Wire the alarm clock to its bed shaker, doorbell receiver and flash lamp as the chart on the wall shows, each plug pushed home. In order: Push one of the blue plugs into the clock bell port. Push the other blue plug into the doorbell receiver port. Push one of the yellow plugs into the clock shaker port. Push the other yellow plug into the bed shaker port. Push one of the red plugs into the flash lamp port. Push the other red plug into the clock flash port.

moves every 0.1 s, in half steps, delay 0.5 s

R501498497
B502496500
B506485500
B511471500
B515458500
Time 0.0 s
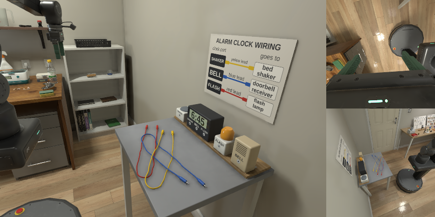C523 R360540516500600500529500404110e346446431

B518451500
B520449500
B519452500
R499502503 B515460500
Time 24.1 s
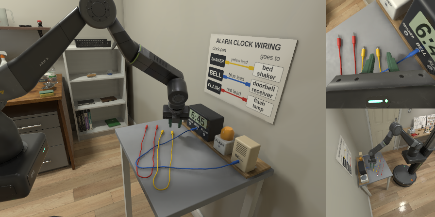C523 R516608452500588547600499500031e451489410

hold
R500510500
R500522500
R499530498
R499530498
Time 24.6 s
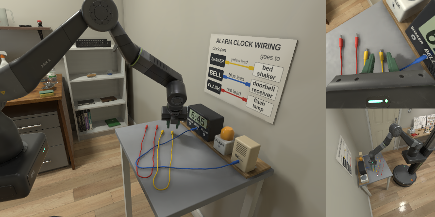C523 R515610453499588547600500502031e452490411

R499524498
R497516499
R497508499
hold
hold
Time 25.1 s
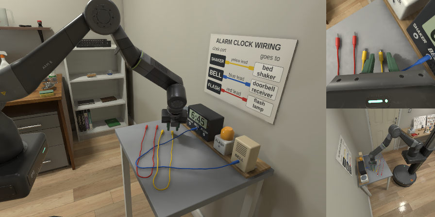C523 R515615453499588547600501502031e454494412

R499498498500500500469
hold
hold
hold
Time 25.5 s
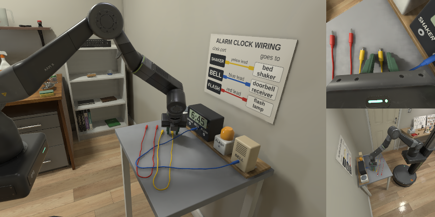C523 R515618453499588547600501502031e455495412

hold
hold
hold
hold
R497488499
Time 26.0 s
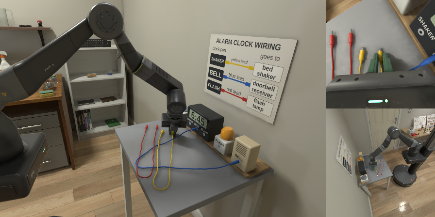C523 R515618453499588547600501502011e455496412

R497474499
R500458500499504498500
R503450501500510500500
R506456503500524500500
R510470506500540500500
R512484509500552500500
R515492510499558498500
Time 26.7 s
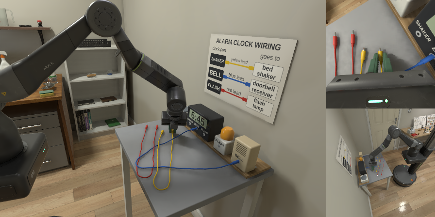C523 R515613453500588547600500500011e453492412

R517498509499562498500
R516500507500564500500
R514500504500562500500
R512498505499558498500
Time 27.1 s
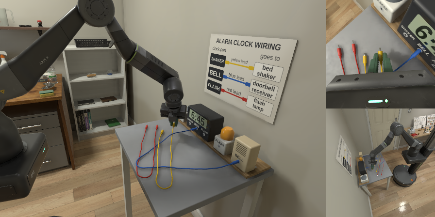C523 R518606454512588545596501472011e448486412

R517500509501550497500
R523506512501544497500
R528510514500530500500
R530512513500516500500
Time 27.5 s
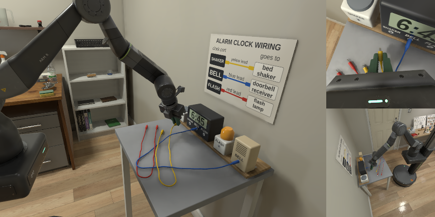C523 R521607456531589534573501431011e444484418

R524510510
R516506507502502499500
R509500504
hold
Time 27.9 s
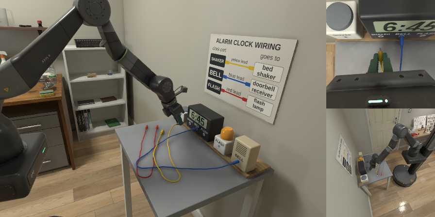C523 R526608459541588522548500412011e443488424

hold
hold
hold
R503498501
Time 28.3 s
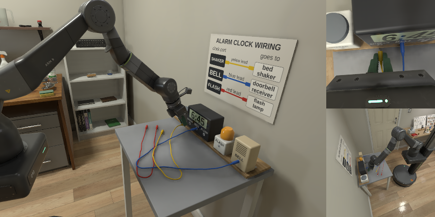C523 R530610461542588521545500411011e445492426

R508498502
R511498503
R512496505501500497500
R513496507
R517496509
R517496509503500496500
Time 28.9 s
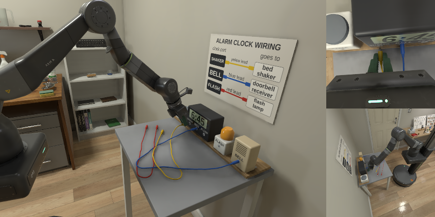C523 R532610461542588521545500411011e446493426

R517496509
hold
hold
R504496503
